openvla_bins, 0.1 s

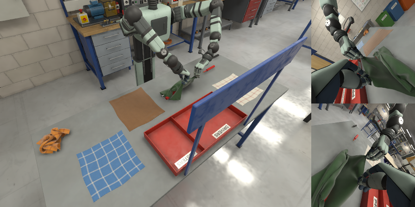R 174 -143 1024, 0 70 72, 93 -27 26, 0, tips 12 43 104, 15 51 106, 3 34 103, -11 38 102. L 276 -192 1074, -11 78 62, 70 -38 61, 0, tips 13 -35 105, 16 -46 106, 2 -38 106, -10 -39 103. Base. Camera 770, -1 -69 -72

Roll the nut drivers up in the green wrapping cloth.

128 128 128 128 128 128 0 128 128 128 128 128 128 128 128 128 128 128 128 128 128 128 128 128 128 2 128 128 128 128 128 128 128 128 128 128 128 128 128 128 128
